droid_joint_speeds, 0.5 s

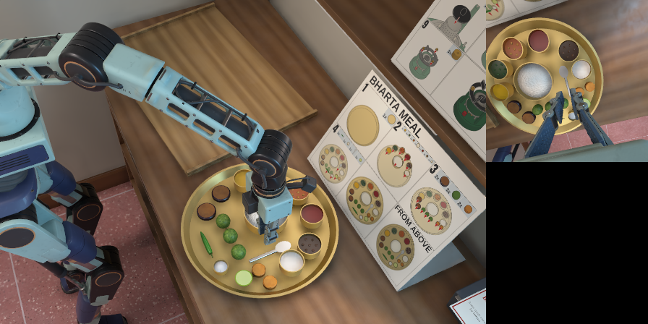R joints 51 59 7 58 -5 63 -45, 477 -475 112, 1 2 -100, 0 -100 -2, 17. Torso joints 407. Base. Camera 181 -1020 1151, 25 56 -79, 91 -41 -1

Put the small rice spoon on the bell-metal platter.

[0.03, -0.31, 0.01, 0.21, 0.02, 0.10, -0.01, 0.59, 0.000, 0.000, 0.000, 0.000]
